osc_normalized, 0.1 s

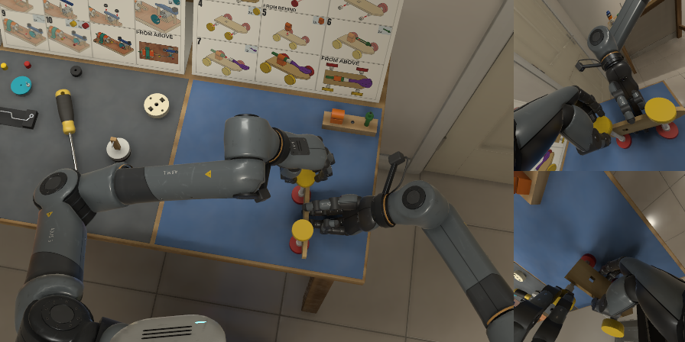R 452 -93 77, -21 98 -1, -1 -1 -100, 51, tips 16 36 123, 29 103 123, 6 103 124, -13 40 67. L 500 -71 123, 1 -2 -100, -46 89 -2, 31, tips 17 -22 123, 26 -70 124, 6 -69 124, -14 -43 56. Camera 51 -93 1289, 35 9 -93, 25 -97 0

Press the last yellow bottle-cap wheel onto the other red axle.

[0.000, 0.000, 0.000, 0.000, 0.000, 0.000, 0.25, 0.000, 0.000, 0.000, 0.000, 0.000, 0.000, 0.000, 0.000, 0.000, 0.000, 0.000, 0.000, 0.000, -0.001, -0.012, 0.000, 0.000, 0.000, 0.67, 0.000, 0.000, 0.000, 0.000, 0.000, 0.000, 0.000, 0.000, 0.000, 0.000, 0.000, 0.000]
